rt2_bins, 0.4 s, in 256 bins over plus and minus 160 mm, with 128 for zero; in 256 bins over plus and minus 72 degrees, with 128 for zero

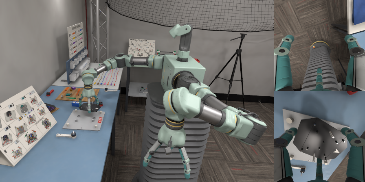R 604 -208 79, -1 0 -100, -94 34 1, 130, tips 0 -73 147, 64 36 147, -64 36 147. L 204 579 304, 0 0 -100, 99 15 0, 142, tips 0 82 147, 71 -41 147, -71 -41 147. Base. Camera 383 1113 810, -9 -91 -41, -100 7 6

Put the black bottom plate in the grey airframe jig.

0 140 158 108 129 128 143 48 128 128 128 128 128 128 128 128 128 128 128 128 128 128 128 0 128 128 128 128 128 128 128 128 128 128 128 128
